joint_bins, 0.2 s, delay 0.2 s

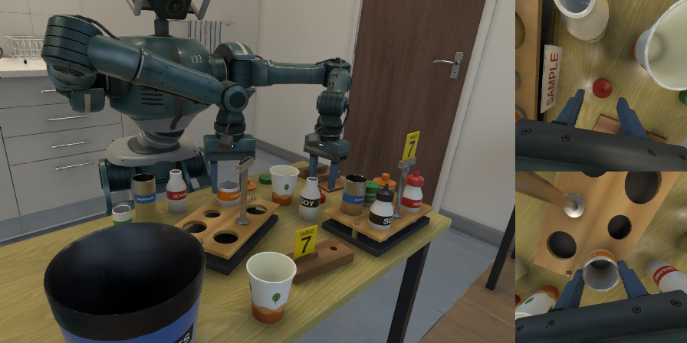R joints 108 7 -109 101 -76 71 -73, 377 33 807, 1 -1 -100, -32 -95 0, 53. L joints 95 69 -103 117 88 -82 -30, 395 307 780, 1 0 -100, -98 -22 -1, 52. Torso joints 245. Base. Camera 1054 -315 1155, -78 49 -37, 52 86 5

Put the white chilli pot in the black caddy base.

128 128 128 128 128 128 128 153 128 128 128 128 128 128 128 121 128 128 128 128
